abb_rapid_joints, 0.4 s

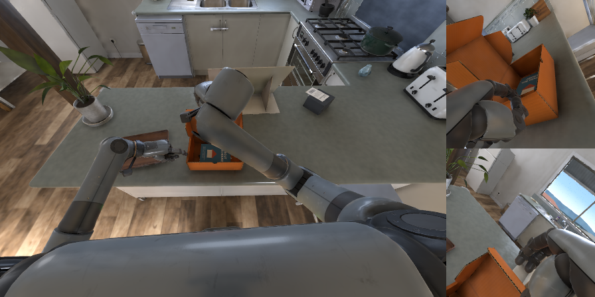R joints 32 13 -43 130 1 -101 41, 485 28 311, 23 7 -97, 93 29 24, 52, tips 17 12 123, 27 81 125, 6 81 125, -16 82 121. L joints -7 36 -5 118 76 -70 -52, 451 199 72, 9 -23 -97, -36 90 -25, 0, tips 35 -77 94, 30 -110 121, 6 -40 65, -13 -38 60. Torso joints 810. Base. Head -4 57. Camera 117 -5 651, 54 -4 -84, -7 -100 0
T_ROB_R: MoveAbsJ [32.1,12.6,-43.5,129.8,0.9,-101.2,41.0], vmax, fine, tool0;
T_ROB_R: g_MoveTo 52.0;
T_ROB_R: Set_thumb [16.6,12.5,123.3];
T_ROB_R: Set_index [26.7,81.1,124.7];
T_ROB_R: Set_middle [5.6,80.8,124.8];
T_ROB_R: Set_ring [-15.7,81.7,121.3];
T_ROB_L: MoveAbsJ [-6.9,35.6,-4.7,118.1,75.6,-70.2,-52.4], vmax, fine, tool0;
T_ROB_L: g_MoveTo 0.0;
T_ROB_L: Set_thumb [35.3,-77.3,94.3];
T_ROB_L: Set_index [29.5,-110.1,120.5];
T_ROB_L: Set_middle [5.6,-39.9,64.9];
T_ROB_L: Set_ring [-13.0,-37.6,59.5];
Set_torso [809.6];
Set_base [0.0,0.0,0.0];
Set_head [-3.7,57.3];

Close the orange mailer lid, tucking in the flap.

T_ROB_R: MoveAbsJ [43.6,12.7,-37.8,110.2,13.3,-93.9,38.8], vmax, fine, tool0;
T_ROB_R: g_MoveTo 52.3;
T_ROB_R: Set_thumb [16.7,12.5,123.1];
T_ROB_R: Set_index [26.3,81.7,124.8];
T_ROB_R: Set_middle [5.6,81.0,124.8];
T_ROB_R: Set_ring [-15.9,81.8,121.3];
T_ROB_L: MoveAbsJ [-6.6,36.0,-5.8,117.7,73.4,-70.3,-51.5], vmax, fine, tool0;
T_ROB_L: Set_thumb [35.3,-77.3,94.2];
T_ROB_L: Set_index [27.5,-91.5,125.6];
T_ROB_L: Set_middle [5.6,-39.9,64.8];
T_ROB_L: Set_ring [-12.5,-37.0,60.2];
